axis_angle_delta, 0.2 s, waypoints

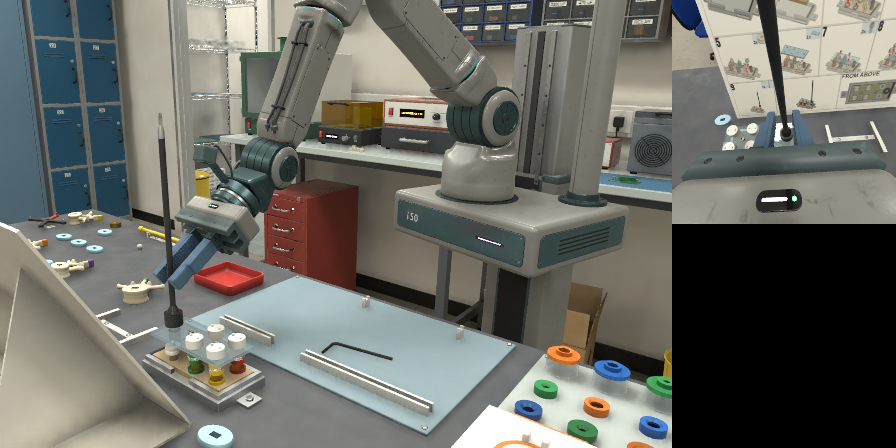R 711 52 124, 79 23 -57, 29 -96 0, 24. Camera 922 724 385, -56 -79 -27, -82 57 2

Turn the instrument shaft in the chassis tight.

position: -0.1 0.0 4.0
